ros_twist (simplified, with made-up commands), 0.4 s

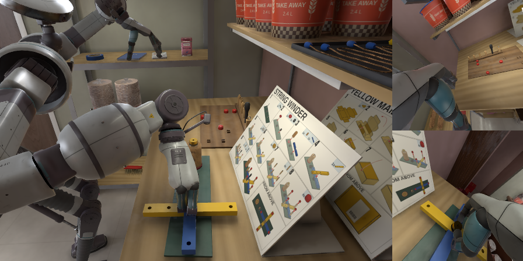R 419 -717 954, 1 -1 -100, -26 -97 0, 10, tips 24 35 134, 26 77 136, 9 55 87. L 508 15 1203, 0 0 -100, -100 0 0, 119, tips 21 14 152, 30 -130 154, 6 -130 154. Camera 270 -1134 1406, 35 81 -47, 91 -41 -2

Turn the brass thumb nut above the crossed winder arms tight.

right_twist: {linear: {x: 0.000, y: 0.000, z: 0.000}, angular: {x: 0.00, y: 0.00, z: 0.00}}
right_gripper: {position: 0.014}
right_thumb: {thumb_x: -0.021, thumb_y: -0.003, thumb_z: 0.000}
right_index: {index_x: 0.022, index_y: 0.007, index_z: 0.000}
right_middle: {middle_x: 0.000, middle_y: 0.000, middle_z: 0.000}
left_twist: {linear: {x: 0.000, y: 0.000, z: 0.000}, angular: {x: 0.00, y: 0.00, z: 0.00}}
left_gripper: {position: 0.119}
left_thumb: {thumb_x: 0.000, thumb_y: 0.000, thumb_z: 0.000}
left_index: {index_x: 0.000, index_y: 0.000, index_z: 0.000}
left_middle: {middle_x: 0.000, middle_y: 0.000, middle_z: 0.000}
